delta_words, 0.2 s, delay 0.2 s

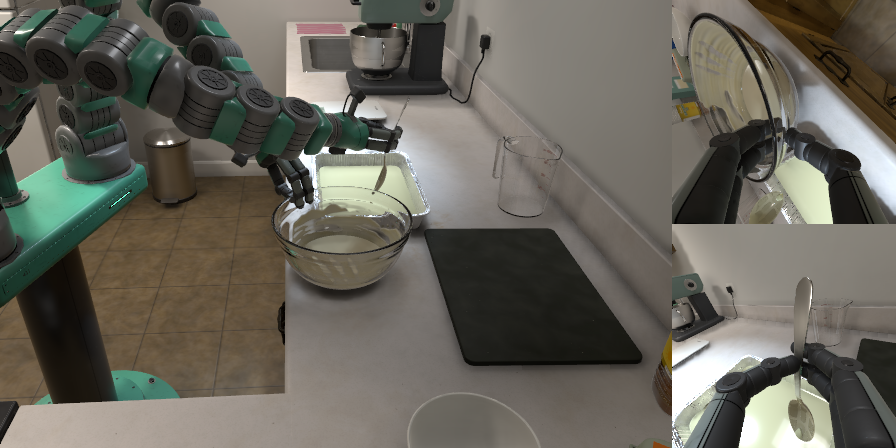R 107 400 1037, 74 25 62, 61 14 -78, 0, tips 0 7 134, 12 16 148, -12 15 148. L -61 501 939, 51 74 -43, -45 66 60, 0, tips 0 8 144, 12 -9 146, -12 -10 147. Camera 597, 1 51 86, 100 -2 0

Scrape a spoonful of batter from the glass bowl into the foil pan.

R right 0t500505498i500486495m500485493 L up 1 away 1 tipaway 0 close 1t500485494i500528482m500525485
